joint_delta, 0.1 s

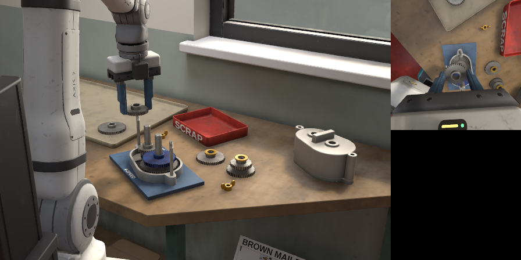R joints 1 6 113 0 60 -41, 482 -8 153, 0 0 -100, 65 -76 1, 51. Torso joints 342. Camera -571 -336 573, 90 16 -40, 18 -98 0

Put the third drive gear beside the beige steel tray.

R433512490501499566490
